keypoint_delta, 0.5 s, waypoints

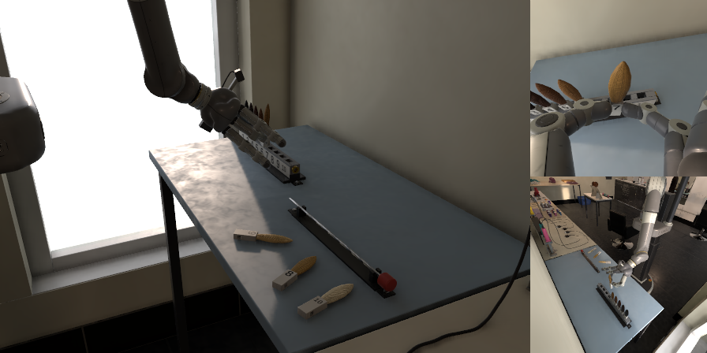R -11 388 1169, 77 57 29, 26 13 -96, 12, tips 0 -22 158, 30 125 156, 0 14 160, -30 126 155. Camera 500, -1 40 92, 100 2 0

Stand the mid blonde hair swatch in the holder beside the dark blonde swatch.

R490531552534435497532420522t500508496i500502498m500487493r500500500
